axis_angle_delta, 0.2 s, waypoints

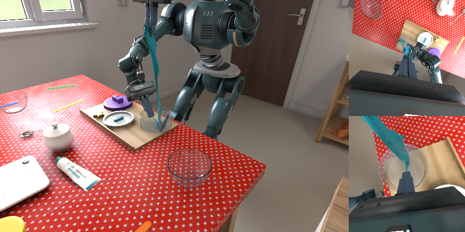R 586 142 798, 8 62 -78, 99 -13 0, 0. L 585 166 1102, 13 2 -99, 15 -99 0, 0. Base. Camera 1056 683 1196, -65 -58 -50, -67 74 0

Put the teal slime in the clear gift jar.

right position: -0.4 -0.2 -0.2; rotation: 0.07 -0.62 -0.78 0.1; gripper: 0.2
left position: 0.2 0.6 -1.3; gripper: 0.3
